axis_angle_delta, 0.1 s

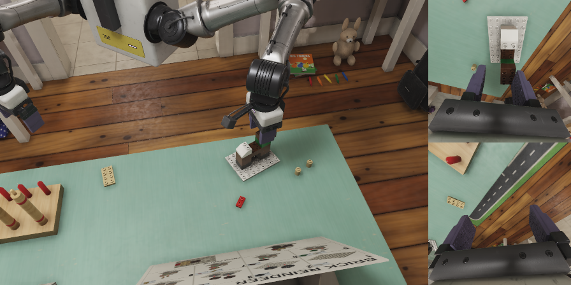R 542 95 195, 0 0 -100, 0 -100 0, 94. L 249 632 146, -1 0 -100, -62 -79 1, 46. Base. Camera 775 846 805, -51 -36 -78, -52 85 -5

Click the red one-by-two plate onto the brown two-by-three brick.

right position: 0.0 0.0 0.0
left position: 2.8 0.3 -0.8; rotation: -0.01 -0.05 -1.00 9.5
base: 0.0 0.0 0.0
